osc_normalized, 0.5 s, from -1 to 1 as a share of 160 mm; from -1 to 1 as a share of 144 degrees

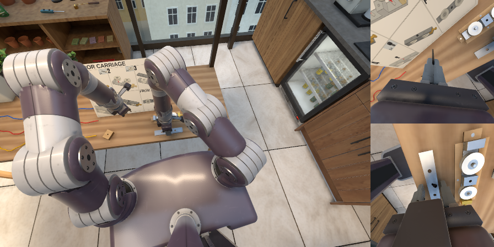R 372 -15 29, -1 0 -100, 99 -12 -1, 42. L 479 172 152, 34 -1 -94, -79 -55 -28, 4. Camera 4 -15 825, 43 -11 -90, -26 -97 0

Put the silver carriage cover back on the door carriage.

[0.001, -0.005, -0.090, 0.000, 0.000, 0.000, 0.10, 0.000, 0.000, 0.000, 0.000, 0.000, 0.000, 1.00]
